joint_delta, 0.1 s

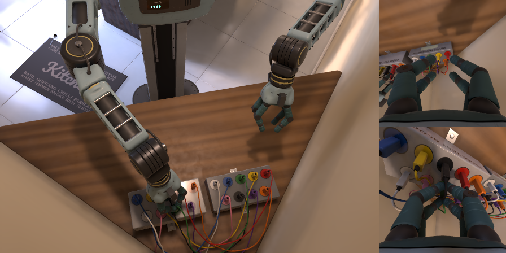R joints 89 11 -94 39 -87 67 90, 688 -109 123, 30 16 -94, -46 89 0, 0, tips 19 -2 130, 19 6 132, -19 7 131, -19 -7 131. L joints 105 59 -101 111 -101 67 131, 540 209 188, 46 -12 -88, 25 97 0, 25, tips 19 21 131, 19 -20 131, -19 -21 131, -19 21 131. Torso joints 741. Base. Camera 819 -126 906, -40 13 -91, 22 98 5

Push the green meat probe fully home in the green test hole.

R488467500439507510470500t500528479i500458463m500458464r500541466 L499495500491503500496501t500499500i500500500m500500500r500500500 T499 B500500500
